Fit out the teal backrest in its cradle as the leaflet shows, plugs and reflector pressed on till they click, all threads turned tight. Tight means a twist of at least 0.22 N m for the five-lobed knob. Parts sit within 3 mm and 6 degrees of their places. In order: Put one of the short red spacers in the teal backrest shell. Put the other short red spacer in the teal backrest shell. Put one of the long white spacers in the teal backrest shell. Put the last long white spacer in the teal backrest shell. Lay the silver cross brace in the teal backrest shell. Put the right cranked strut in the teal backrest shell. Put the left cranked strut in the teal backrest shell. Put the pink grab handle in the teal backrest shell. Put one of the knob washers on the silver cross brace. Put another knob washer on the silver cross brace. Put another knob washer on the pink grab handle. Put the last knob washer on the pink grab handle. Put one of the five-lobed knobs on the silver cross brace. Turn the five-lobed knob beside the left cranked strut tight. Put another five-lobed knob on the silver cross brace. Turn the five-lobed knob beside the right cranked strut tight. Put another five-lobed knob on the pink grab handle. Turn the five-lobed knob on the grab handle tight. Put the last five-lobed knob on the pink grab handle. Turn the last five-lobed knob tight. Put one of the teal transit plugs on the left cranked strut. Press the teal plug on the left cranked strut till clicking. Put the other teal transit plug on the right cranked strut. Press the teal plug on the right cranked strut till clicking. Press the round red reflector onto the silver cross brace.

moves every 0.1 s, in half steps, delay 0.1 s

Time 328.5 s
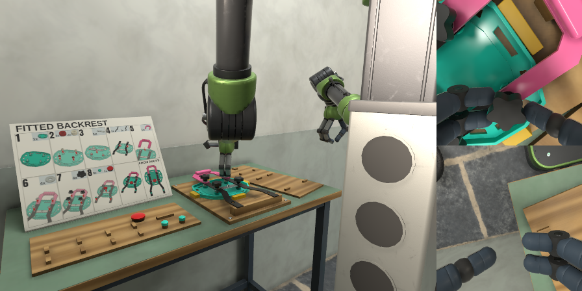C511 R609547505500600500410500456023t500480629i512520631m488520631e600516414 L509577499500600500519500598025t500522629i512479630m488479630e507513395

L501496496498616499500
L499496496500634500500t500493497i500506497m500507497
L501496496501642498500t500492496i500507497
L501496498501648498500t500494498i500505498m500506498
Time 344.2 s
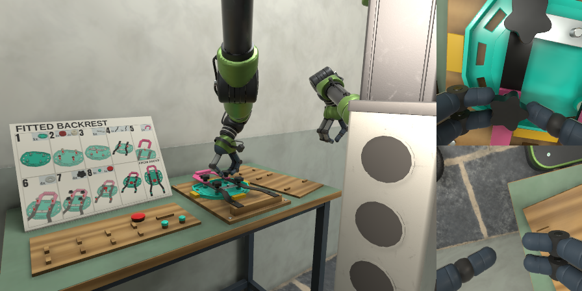C511 R609547505500600500410500456023t500480629i512520631m488520631e600516414 L509577498502600499411501454026t500522629i512479630m488480630e514499422

L502498499502650501500
L502498499502650501500
L502498499504650501500
L501500498504650501500
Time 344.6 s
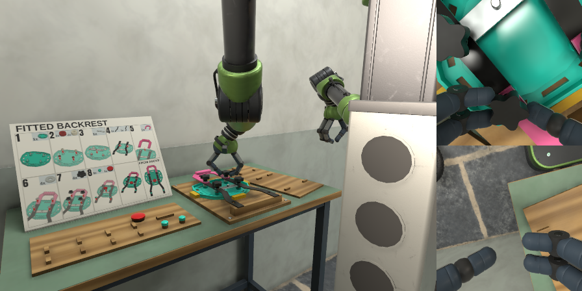C511 R609547505500600500410500456023t500480629i512520631m488520631e600516414 L509577499502600498407502538026t500523629i512479630m488480630e513509407

L501500498504644501500
L501500498504636501500
L502498499506612500500t500494497i500505498m500504498
L502498499506570498500t500499500i500501500m500501500
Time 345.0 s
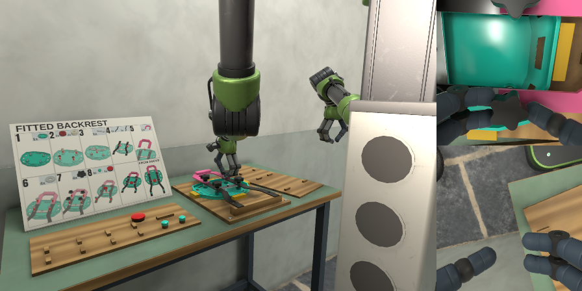C511 R609547505500600500410500456023t500480629i512520631m488520631e600516414 L509577499500600497464502593026t500522629i512479630m488480630e509513397

L499498498504530499500t500501500i500499500m500499500
L499498498502504499500t500503500i500498500m500498500
L499500498502478499500t500503500i500497500m500496500
L499500498500442500500t500503500i500497500
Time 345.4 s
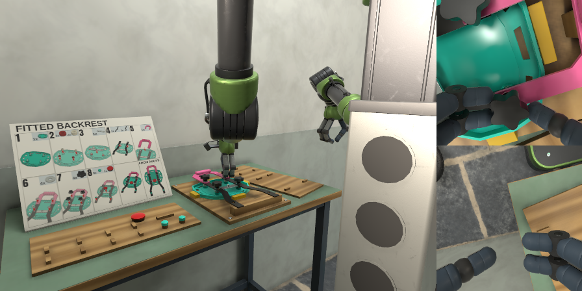C511 R609547505500600500410500456023t500480629i512520631m488520631e600516414 L509577499500600499484501599031t500525629i512477631m488478631e509513396

L499500498501406502500
L499498498501378502500m500498500
L498496501502360501500m500498500
L498496501502352501500
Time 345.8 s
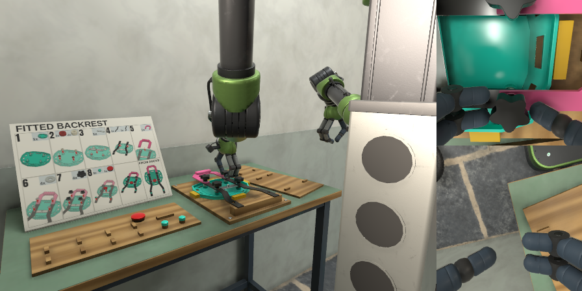C511 R609547505500600500410500456023t500480629i512520631m488520631e600516414 L509578498501600499436501577036t500528630i512474631m488475631e512511401

L498496501501350504500
L500496500499350504500
L499496498499350502500
L499496498501348502500
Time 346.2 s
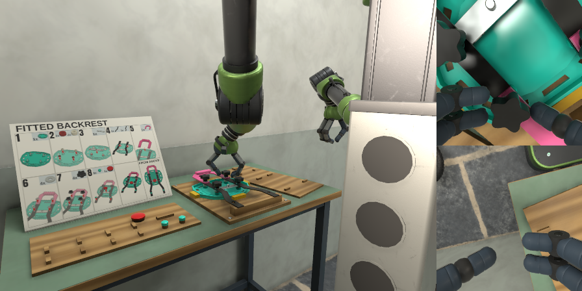C511 R609547505500600500410500456023t500480629i512520631m488520631e600516414 L509578499500600500400500501036t500528630i512474631m488474631e515503417

L499496496500348500500
L499496496498350501500
L498496494498350501500
L498496494498350501500
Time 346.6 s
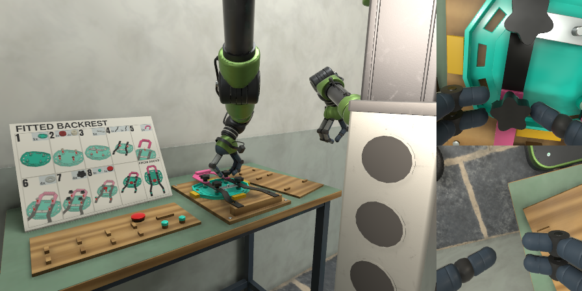C511 R609547505500600500410500456023t500480629i512520631m488520631e600516414 L509578499500600501436501424036t500528630i512474631m488474631e513491432

L498496494500350500500
L499496496500350500500
L499498496500350500500
L499498496500350500500
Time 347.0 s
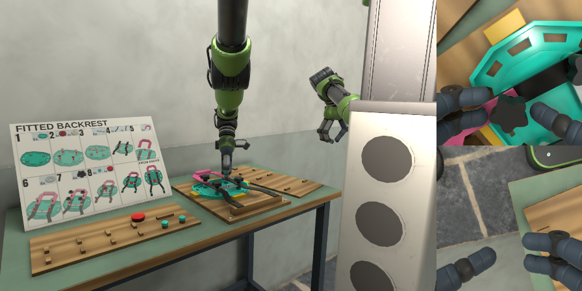C511 R609547505500600500410500456023t500480629i512520631m488520631e600516414 L509577499499600500517501401037t500528630i512474631m488474631e506488435

L501500496499348498500
L501498496501348498500
L501498496501348498500
L501498496502350499500
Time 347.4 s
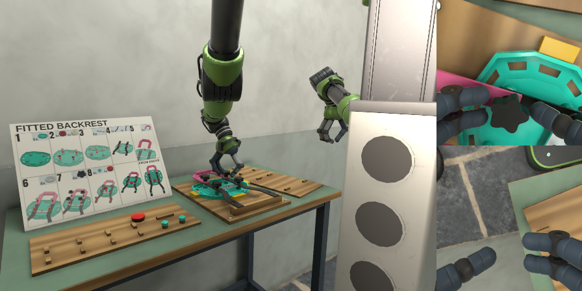C511 R609547505500600500410500456023t500480629i512520631m488520631e600516414 L509577499499600500592501460037t500528630i512474631m488474631e502499422

L501498498500350500500
L501498498502350499500
L501498498502350499500t500497500i500504500m500504500
L499500498502352501500t500495500i500505500m500505500
